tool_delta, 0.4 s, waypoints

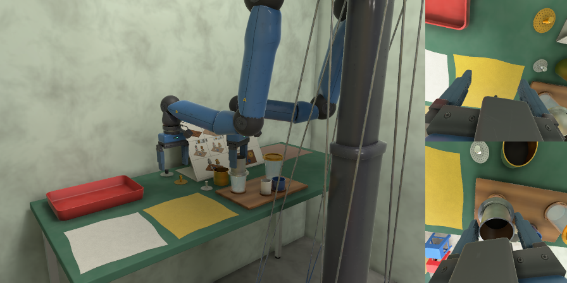R 95 415 1254, 0 100 0, 55 0 84, 71. L -153 408 1218, 0 100 0, 80 0 60, 93. Base. Camera 552, 0 26 97, 100 1 0

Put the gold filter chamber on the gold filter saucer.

R499500495500500500505 L500500500500500500495 B500500500
